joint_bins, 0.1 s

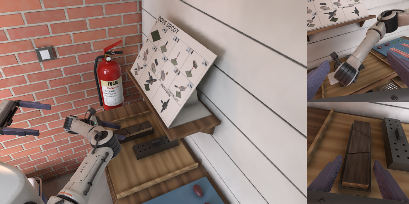R joints 85 0 -110 68 -135 98 121, 623 -123 62, 55 -60 -57, -73 -68 1, 70. L joints 16 36 6 136 -86 67 -23, 397 89 296, 37 -91 -17, -93 -37 -4, 128. Torso joints 361. Camera -29 -520 901, 72 24 -64, 33 -94 2

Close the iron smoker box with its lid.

131 131 130 133 129 130 127 139 128 128 128 128 128 128 128 255 128
